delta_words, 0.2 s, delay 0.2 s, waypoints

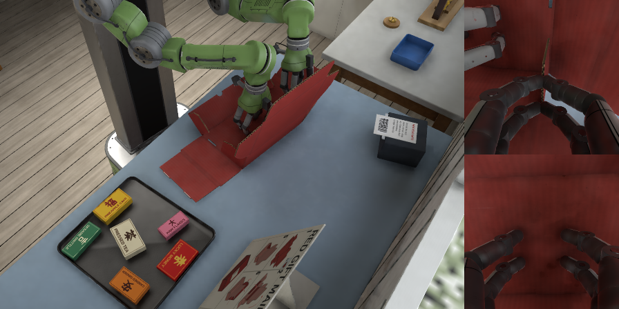R 70 958 834, 0 100 0, 73 0 69, 41, tips 19 -28 147, 18 29 146, -18 30 147, -18 -28 147. L 195 878 875, 9 95 -29, 72 14 68, 0, tips 18 6 146, 18 -4 145, -18 -6 146, -18 4 147. Base. Camera 976, 1 80 60, 100 -1 0

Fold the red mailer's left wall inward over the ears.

R left 3 up 22 near 1 tipaway 0 close 8t499507499i500498500m500497500r500501500 L left 6 down 12 away 6 tipaway 1 open 1t500489495i500516492m500519490r500481490 B500500499
